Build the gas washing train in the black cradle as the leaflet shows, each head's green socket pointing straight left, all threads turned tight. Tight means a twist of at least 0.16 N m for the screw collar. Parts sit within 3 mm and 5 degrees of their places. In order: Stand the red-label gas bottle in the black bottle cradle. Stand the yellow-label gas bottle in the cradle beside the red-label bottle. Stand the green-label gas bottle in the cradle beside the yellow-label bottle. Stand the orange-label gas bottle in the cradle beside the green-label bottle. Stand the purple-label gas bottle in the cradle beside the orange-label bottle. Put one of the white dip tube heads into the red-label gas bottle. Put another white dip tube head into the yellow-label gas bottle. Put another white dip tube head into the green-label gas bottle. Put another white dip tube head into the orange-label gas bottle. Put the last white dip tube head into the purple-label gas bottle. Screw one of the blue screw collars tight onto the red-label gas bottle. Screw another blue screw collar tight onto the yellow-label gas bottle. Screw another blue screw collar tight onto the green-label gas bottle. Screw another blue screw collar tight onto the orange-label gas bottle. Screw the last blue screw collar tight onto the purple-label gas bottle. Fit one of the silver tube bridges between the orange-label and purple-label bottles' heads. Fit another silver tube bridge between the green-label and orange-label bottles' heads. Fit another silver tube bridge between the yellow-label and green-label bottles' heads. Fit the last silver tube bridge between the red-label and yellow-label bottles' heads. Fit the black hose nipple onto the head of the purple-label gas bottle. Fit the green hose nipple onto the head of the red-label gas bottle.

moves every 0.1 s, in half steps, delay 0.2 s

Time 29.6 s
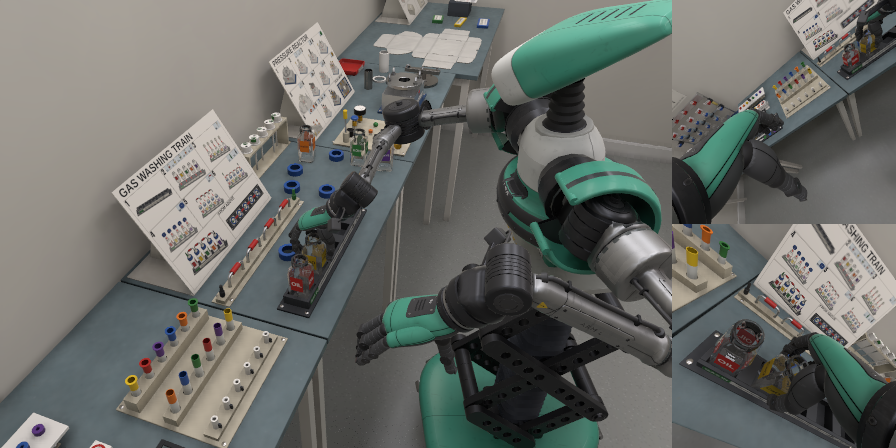C539 R481713487499600501406499535059t515509624i524583625m506584625r490539564l478539558e538664556 L518656366500600500594500465096t515512623i521394624m504394625r487393622l472396602e615644346

R502490510t500497500i500503500m500503500r500501502
R507476527l500500501e506482525
R513468554t500498500l500500501
R521474585
R526482607
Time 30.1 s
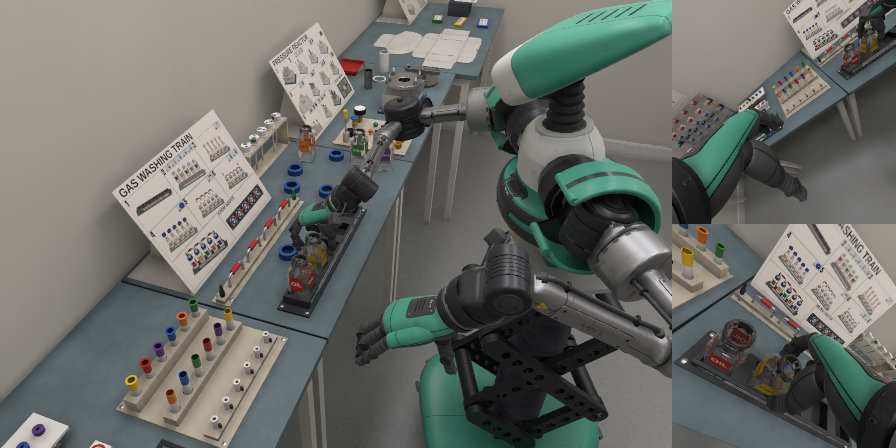C539 R482709492499600501406499535064t515507624i524586625m507586625r490540566l479539559e540662561 L518656366500600500594500465096t515512623i521394624m504394625r487393622l472396602e615644346

R528484615
R530484614500498498500e574474591
R530484612e581470585
R528484613e587468577
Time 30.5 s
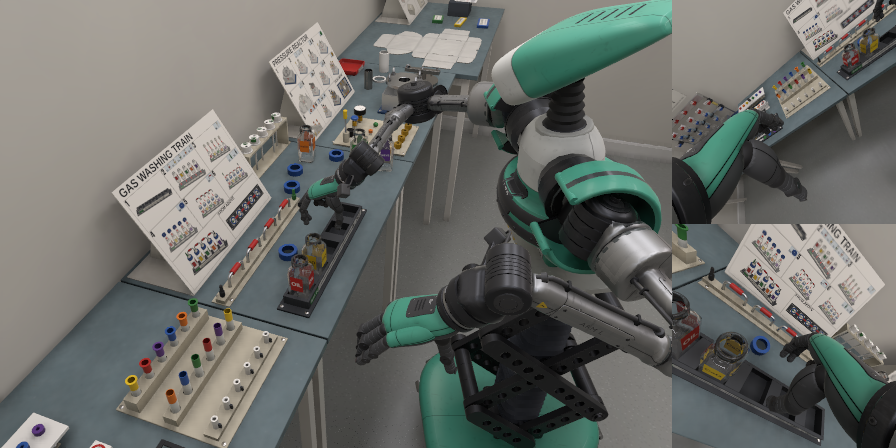C539 R487706514499600501406499535064t515507624i524586625m507587625r490540566l479539560e553659580 L518656366500600500594500465096t515512623i521394624m504394625r487393622l472396602e615644346

R528486615
R528484615
R530484614
R530484612
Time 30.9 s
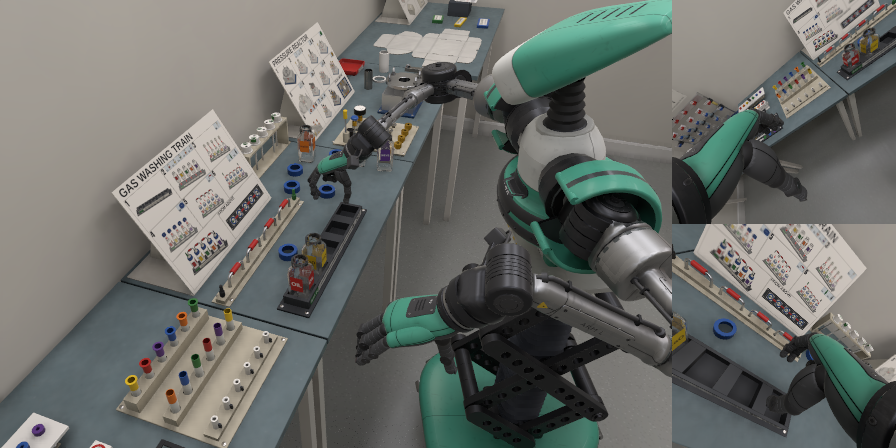C539 R493703536500600501406500534064t515507624i524586625m507587625r490540566l479539560e571653594 L518656366500600500594500465096t515512623i521394624m504394625r487393622l472396602e615643346

R528484613500498500500
R528484613
R528482615
R530484614
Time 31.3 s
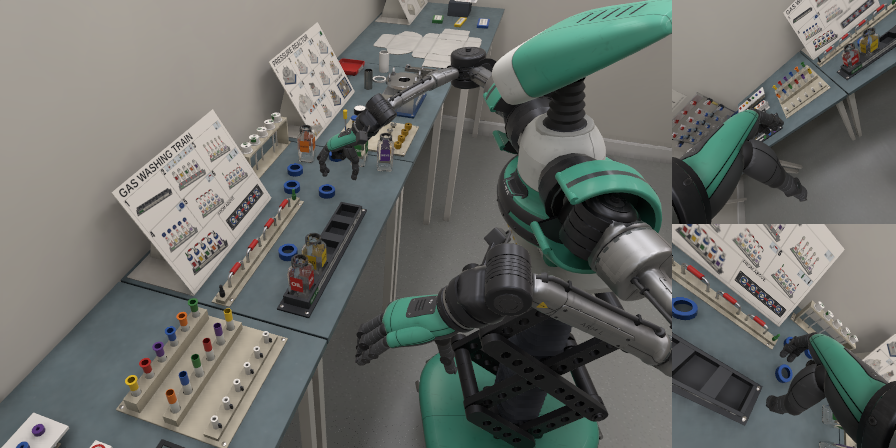C539 R499700559500600501406499533064t515507624i524586625m507587625r490540566l479539560e591645601 L518656366500600500594500465096t515512623i521394624m504394625r487393622l472396602e615643346

R530484614
R530484612e571476497
R528484613e565484494
R528484613500498500500e556488492
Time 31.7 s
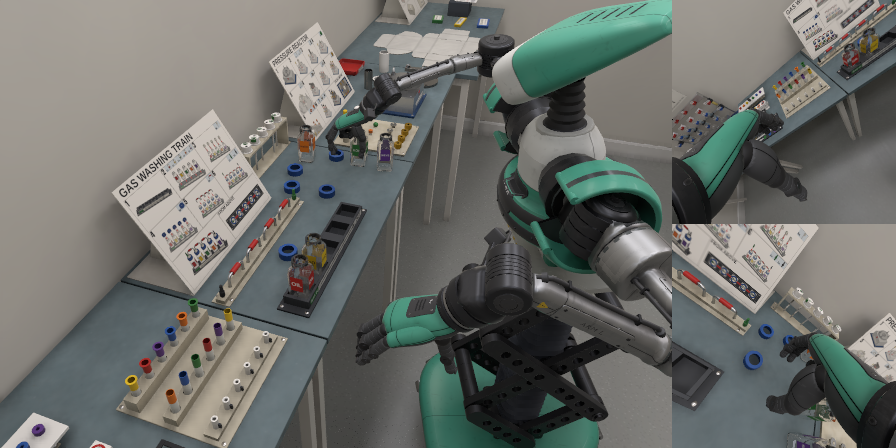C539 R505697582500600501406500533064t515507624i524586625m507587625r490540566l479539560e608639602 L518656366500600500594500465096t515512623i521394624m504394625r487393622l472396602e615644346

R530484614e550490492
R530484612e539492492
R529484610e527492493
R524498589
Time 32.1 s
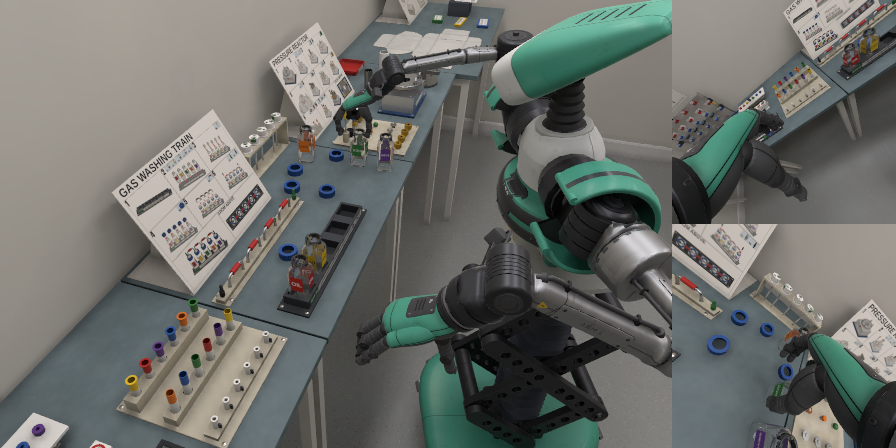C539 R510694604500600500405500532064t515507624i524586625m507587625r490540566l479539560e618637600 L518656366500600500594500465096t515512623i521394624m504394625r487393622l472396602e615644346

R513520552
R505530519
hold
hold
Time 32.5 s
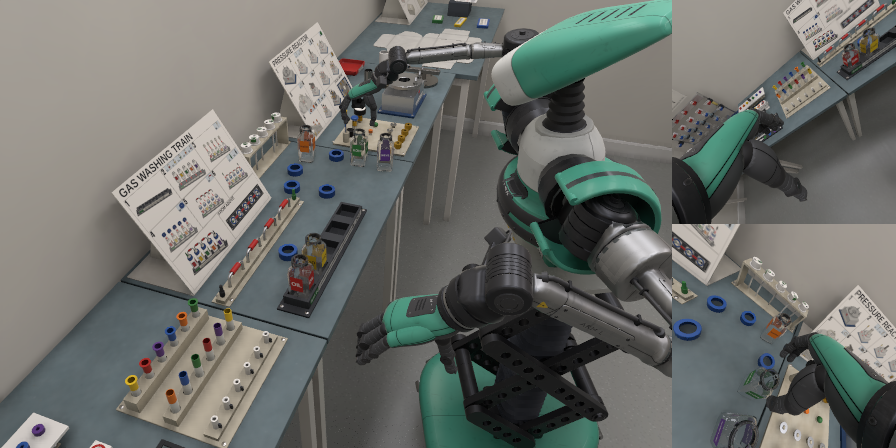C539 R513696617500600500405500532064t515507624i524586625m506587625r490540566l479539560e620636600 L518656366500600500594500465096t515512623i521394624m504394625r487393622l472396602e615644346

hold
hold
R500500500
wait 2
R500520498t500505500i500495500m500495500
R500542498t500508500i500496500m500496500r500500499
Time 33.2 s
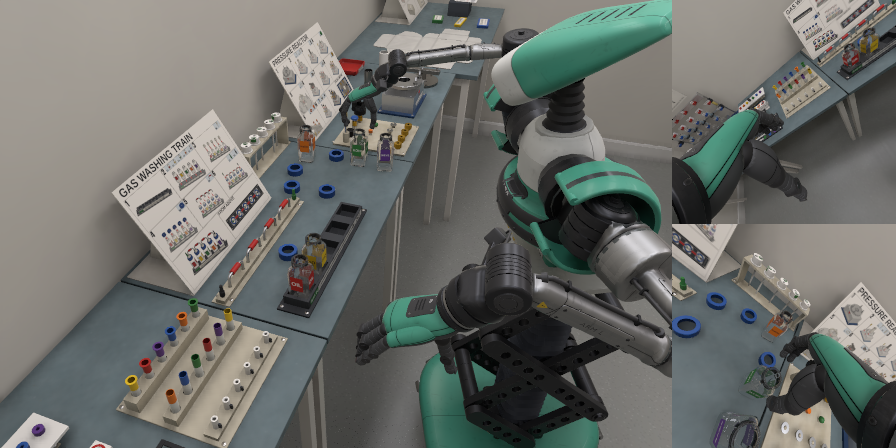C539 R513697617500600501405500532064t515507624i524586625m506587625r490540566l479539560e620636600 L518656366500600500594500465096t515512623i521394624m504394625r487393622l472396602e615644346

R500564498498500499500t500502500i500498500m500498500r499500500
R500570500t500504500i500497500m500498500r499500500
R500564500500500500500t500499500i500499500m500499500r500500501
R502546500
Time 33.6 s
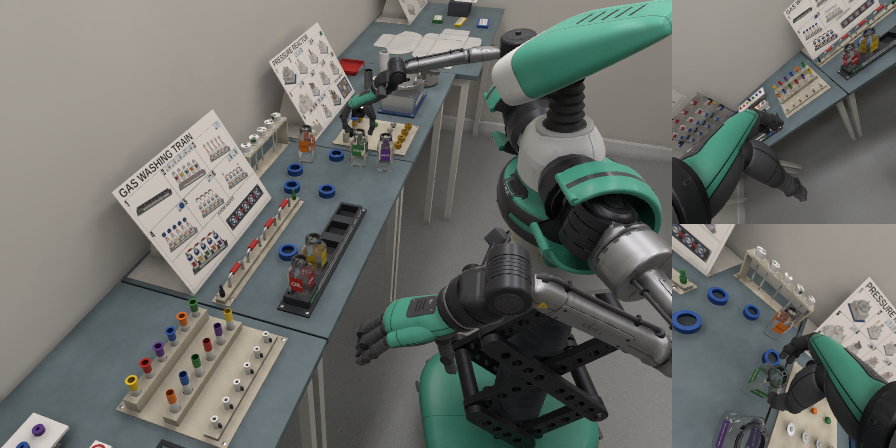C539 R513706616501600500405501532056t515512624i524583625m506583625r490540566l479539560e617637601 L518656366500600500594500465096t515512623i521394624m504394625r487393622l472396602e615644346

R502524500t500499500
hold
hold
Rt500503500i500497500m500497500
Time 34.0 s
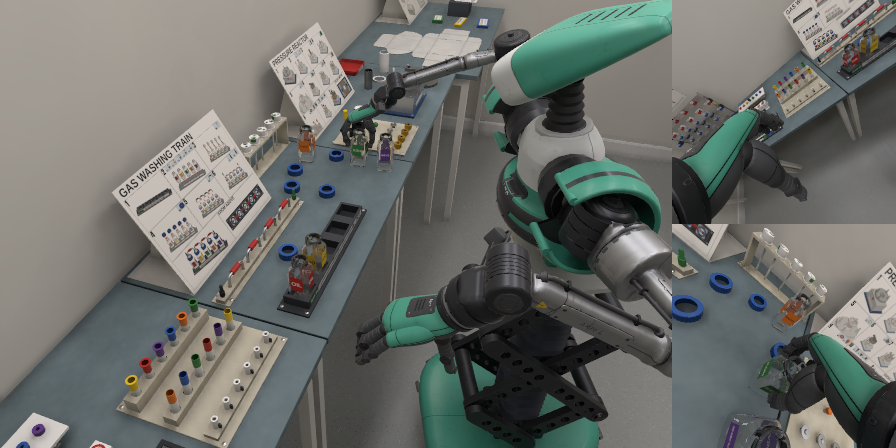C539 R513714616500600500405500532055t515512624i524581625m506582625r490540566l479539560e616637601 L518656366500600500594500465096t515512623i521394624m504394625r487393622l472396602e615644346

Rt500505500i500495500m500495500
Ri500495500m500495500
Rt500504500i500495500m500495500
Rt500501500i500499500m500499500
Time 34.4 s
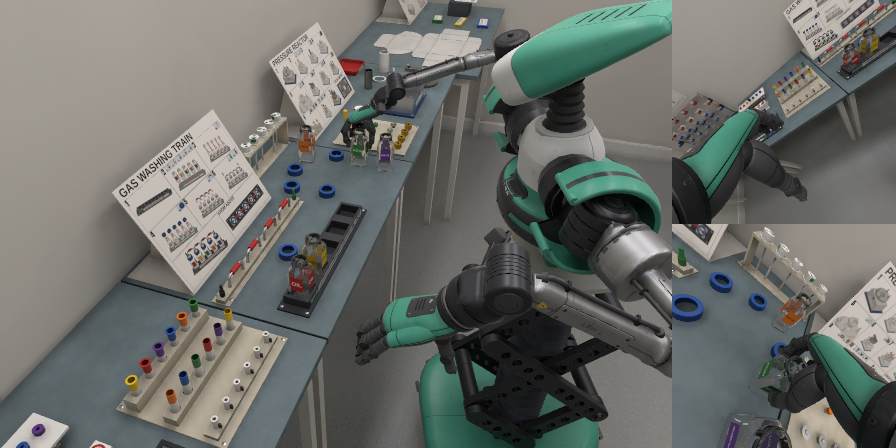C539 R513714616500600500405500532048t515515625i524578625m506578625r490540566l479539560e616637601 L518656366500600500594500465096t515512623i521394624m504394625r487393622l472396602e615644346

Rt501511499i499495500m500496499r500500498l500500499
Rt502523495i499491498m500491497r500500497l501500497
Rt502530492i499486497m499487496
Rt502528493r500500497
Rt502529493i499484497m499485496r500500497l501500497
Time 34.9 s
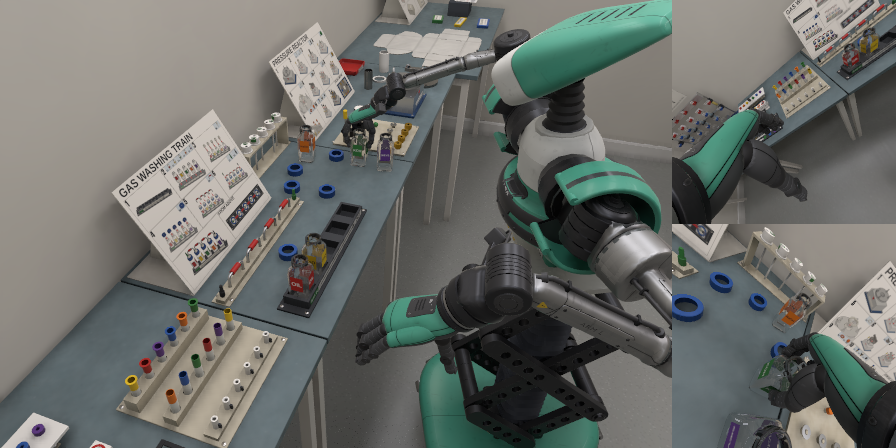C539 R514714616500600500405500532045t516517624i524577625m507577625r490540564l479539558e616637601 L518656366500600500594500465096t515512623i521394624m504394625r487393622l472396602e615644346

Rt502528493
Rr500500497
Rr500500497l500500498
hold
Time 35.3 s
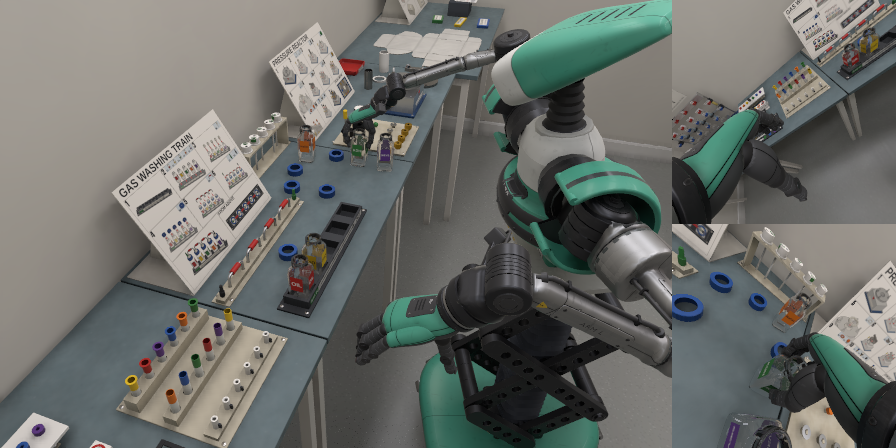C539 R513714616500600500405500532044t515517624i524576625m506576625r490540561l479539555e616637601 L518656366500600500594500465096t515512623i521394624m504394625r487393622l472396602e615644346

R500484498
R500460498r500501498l500501498
R494446477
R485454438
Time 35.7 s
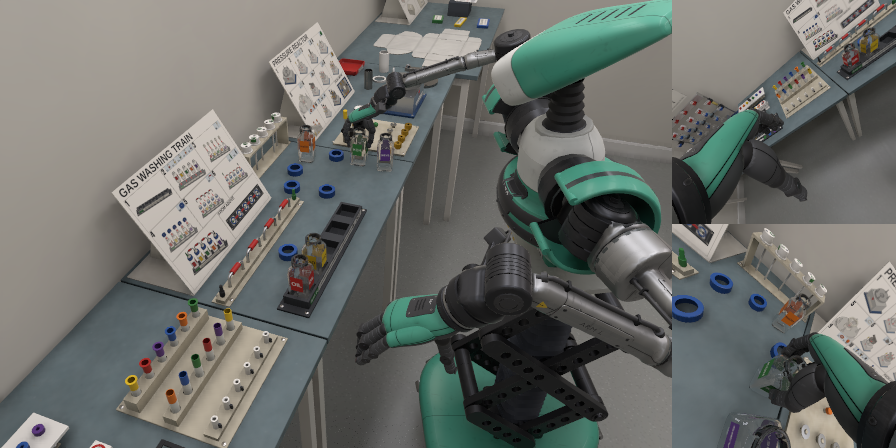C539 R513711616500600500405500532044t515517624i524576625m506576625r490540558l479540553e617637601 L518656366500600500594500465096t515512623i521394624m504394625r487393622l472396602e615644346

R477472405r499501499l500501499
R473484391
R473492389500502500500
R472494387t501529492r500502499l500501500
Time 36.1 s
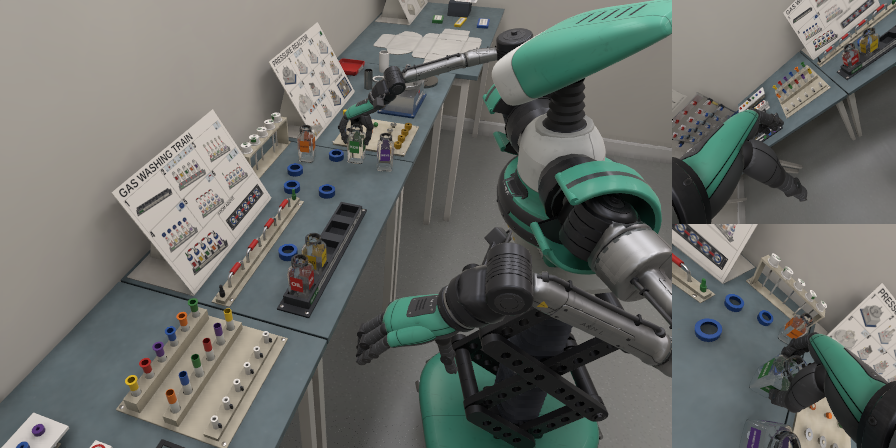C539 R510704600500600500405500532044t515517624i524576625m506576625r490541557l478541551e615637601 L518656366500600500594500465096t515512623i521394624m504394625r487393622l472396602e615644346

R474494387
R475494389
R475492389
R473492389
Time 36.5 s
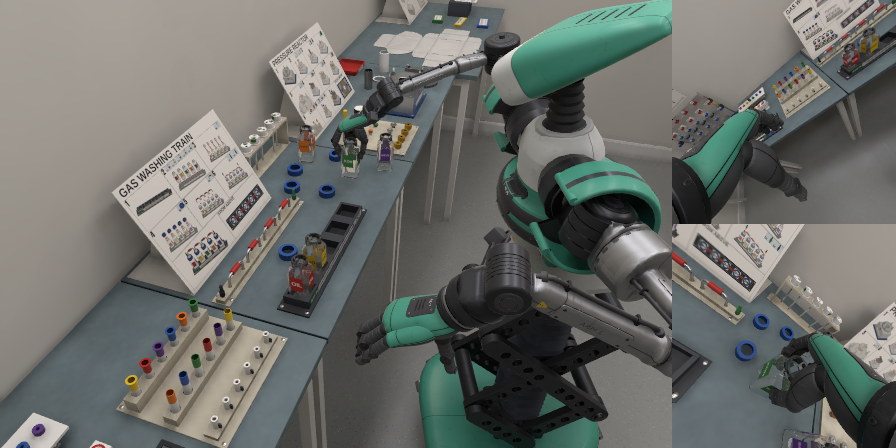C539 R504703578500600500406500533044t515517624i524576625m506577625r490543556l478542551e606640602 L518656366500600500594500465096t515512623i521394624m504394625r487393622l472396602e615644346

R472492387
R474494387500502500500e408526488
R474494387e402528477
R473490389e400524469
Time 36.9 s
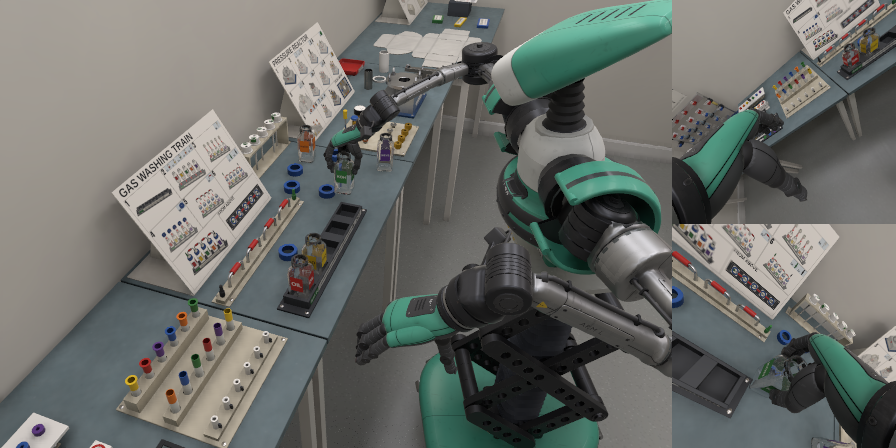C539 R499702556500600500406500534044t515517624i524576625m506577625r490543556l478542551e589647601 L518656366500600500594500465096t515512623i521394624m504394625r487393622l472396602e615644346

R476496386e400528461
R475492389e400524453
R475492389e401522442
R475492389498502500500e406520435
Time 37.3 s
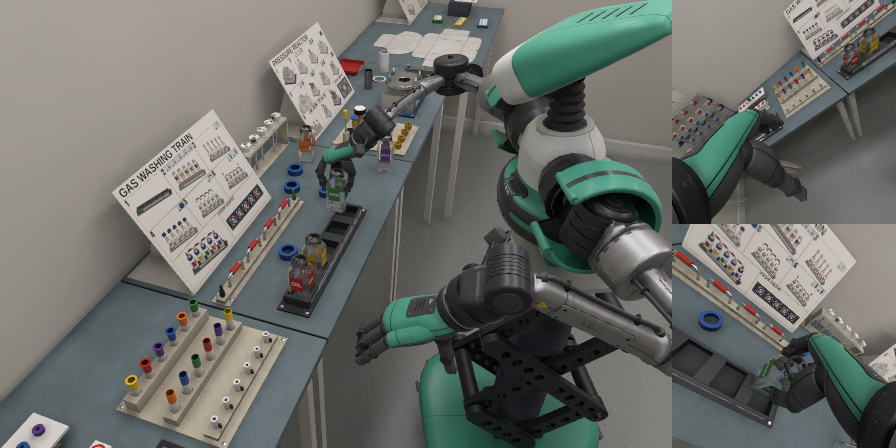C539 R494701533500600500406500534044t515517624i524576625m506577625r490543556l478542551e569652593 L518656366500600500594500465096t515512623i521394624m504394625r487393622l472396602e615644346

R475494389e410516427
R476496393e417514422
R481506416
R491524455
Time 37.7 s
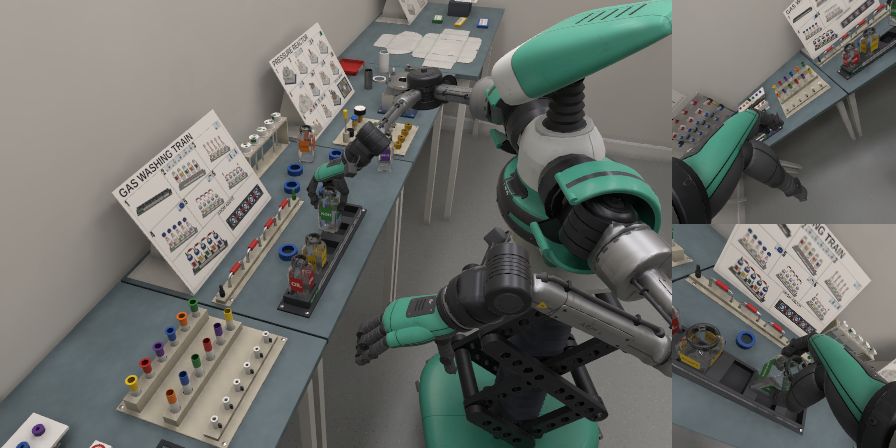C539 R489700511500600500406500535044t515517624i524576625m506577625r490543556l478542551e551655579 L518656366500600500594500465096t515512623i521394624m504394625r487393622l472396602e615644346

R497530488
R500518502500500500500
hold
Rt503529493i498484497
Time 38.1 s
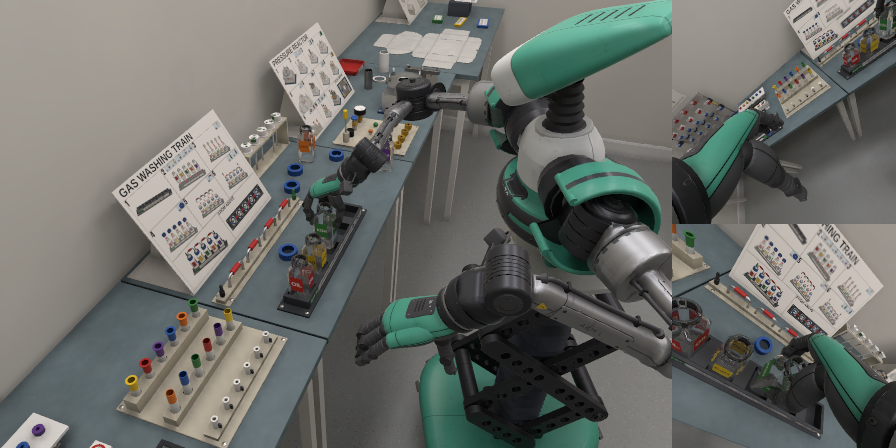C539 R488705505500600500406500535044t515517624i524576625m506577625r490543556l478542551e547658575 L518656366500600500594500465096t515512623i521394624m504394625r487393622l472396602e615644346

hold
hold
hold
hold
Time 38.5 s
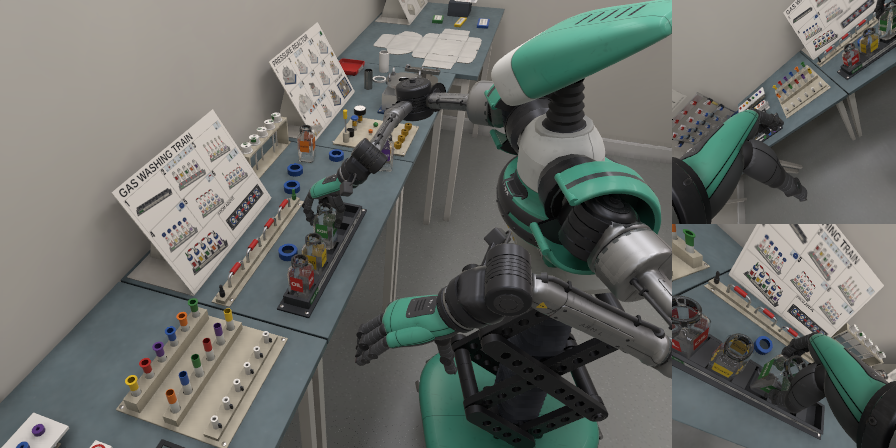C539 R488704505500600500406500535044t515517624i523576625m506576625r490543556l478542551e547658575 L518656366500600500594500465096t515512623i521394624m504394625r487393622l472396602e615644346

hold
R502510500500502500500
R502520500498504500500
R502530500
R500530500
R500528500
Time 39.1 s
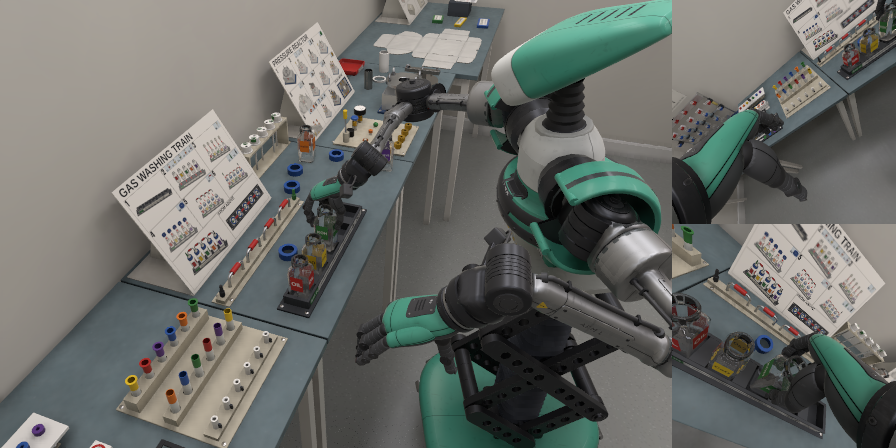C539 R488707505500600499407500537044t515517624i523576625m506576625r490543556l478542551e548659574 L518656366500600500594500465096t515512623i521394624m504394625r487393622l472396602e615644346

R500524500t502522495i499488498m500489497
Rt501508499i500496499m500496499
R500504500t500499500i500501500m500501500
Rt500499500
